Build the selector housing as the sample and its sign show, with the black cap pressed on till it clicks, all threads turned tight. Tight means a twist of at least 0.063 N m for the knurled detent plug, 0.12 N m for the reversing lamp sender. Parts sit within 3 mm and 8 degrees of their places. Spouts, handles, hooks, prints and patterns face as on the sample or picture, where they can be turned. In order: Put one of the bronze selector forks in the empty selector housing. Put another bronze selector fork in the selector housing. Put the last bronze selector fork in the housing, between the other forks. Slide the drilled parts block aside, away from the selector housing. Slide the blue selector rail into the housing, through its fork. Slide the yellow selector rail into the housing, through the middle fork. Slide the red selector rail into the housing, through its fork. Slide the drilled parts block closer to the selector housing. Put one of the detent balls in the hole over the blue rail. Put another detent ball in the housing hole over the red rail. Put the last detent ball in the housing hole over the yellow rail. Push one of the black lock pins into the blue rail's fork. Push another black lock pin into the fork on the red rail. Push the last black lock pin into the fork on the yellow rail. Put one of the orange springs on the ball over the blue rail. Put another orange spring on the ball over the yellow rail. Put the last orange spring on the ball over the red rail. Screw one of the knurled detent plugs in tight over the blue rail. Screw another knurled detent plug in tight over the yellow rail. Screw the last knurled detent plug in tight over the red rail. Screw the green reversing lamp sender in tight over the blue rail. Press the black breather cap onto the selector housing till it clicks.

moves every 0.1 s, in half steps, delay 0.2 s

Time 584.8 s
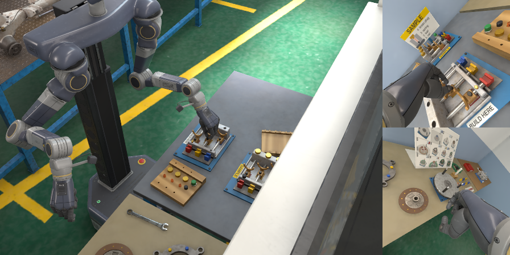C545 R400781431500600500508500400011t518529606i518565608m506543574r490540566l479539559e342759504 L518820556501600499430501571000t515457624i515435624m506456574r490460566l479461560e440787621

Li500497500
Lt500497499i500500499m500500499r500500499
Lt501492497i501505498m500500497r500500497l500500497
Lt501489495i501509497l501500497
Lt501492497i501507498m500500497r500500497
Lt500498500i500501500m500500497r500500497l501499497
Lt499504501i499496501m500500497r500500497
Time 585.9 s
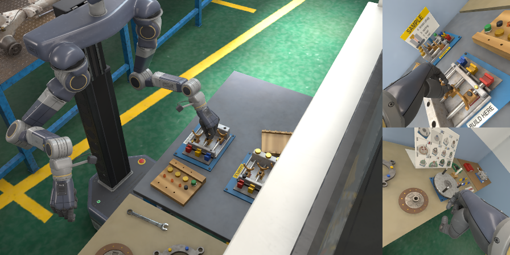C545 R400781431500600500508500400011t518529606i518565608m506543574r490540566l479539559e342759504 L518820556501600499430501571000t515453622i515436623m507456568r491460560l479460554e440787621

Lr500499498l500499498
Lt500499500i500501500m500500497r500499497
Lt500504501i500496501m500499498l500499498
Lm500500501r500499500l500500501
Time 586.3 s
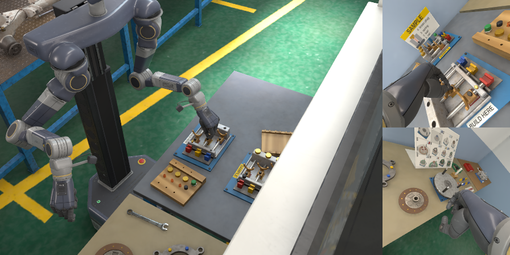C545 R400781431500600500508500400011t518529606i518565608m506543574r490540566l479539559e342759504 L518820556501600499430501571000t516451622i516439623m507456564r490459558l479459552e440787621

Lt500501500i500499500m500500503r500500502
Lt500494498i500505499
Lt501492497i501508498m500500499r500499500l501500500
Lm500499498r500499498l500500499
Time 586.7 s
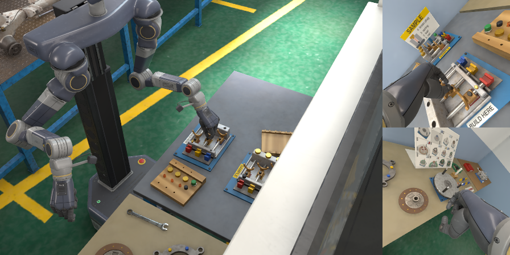C545 R400781431500600500508500400011t518529606i518565608m506543574r490540566l479539559e342759504 L518820556501600499430501571000t516453622i516436623m507456566r490458558l478459553e440787621

Lt500499500i500502500m500500497l500499498
Lt499504502i499496501m500500499
Lm500500501r500500501l501500501
Lt500501500i500499500m500500503r500501503l501501502
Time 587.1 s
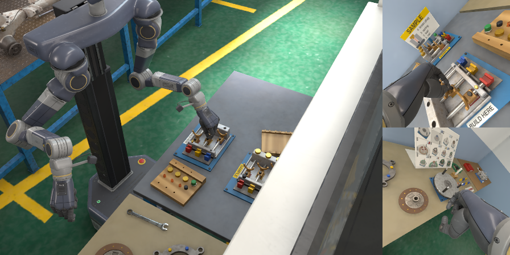C545 R400781431500600500508500400011t518529606i518565608m506543574r490540566l479539559e342759504 L518820556501600499430501571000t516451622i516439623m507456564r490458557l478458552e440787621

Lt501494498i501506499r500501502
Lt501492497i501508498m499500500r499500499l500500499
Lm500500498
Lt500499499i500502500m500500497r500499497l500499498
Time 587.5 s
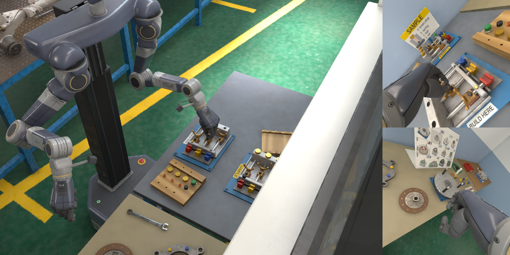C545 R400781431500600500508500400011t518529606i518565608m506543574r490540566l479539559e342759504 L518820556501600499430501571000t516450622i516439623m507456566r490458559l479459553e440787621

Lt500504501i500497501r500499499l500500499
Li500497501m500500501r500500501l500501501
Lt500501500i500499500m500500504r500501503l501501502
Lt501494498i501506499m500500503
